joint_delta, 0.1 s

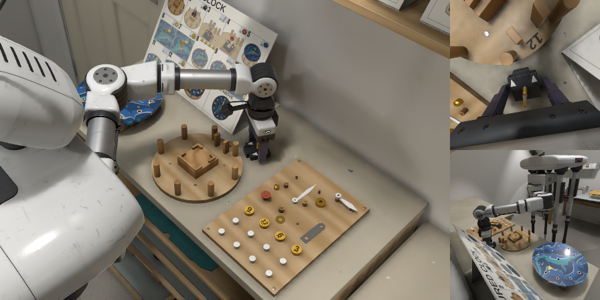R joints -57 99 94 95 80 86 -10, 768 90 7, -1 0 -100, 45 89 -1, 69. Torso joints 587. Base. Camera 17 -582 1020, 48 51 -72, 74 -67 2

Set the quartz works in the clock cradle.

R500500500500500500500475
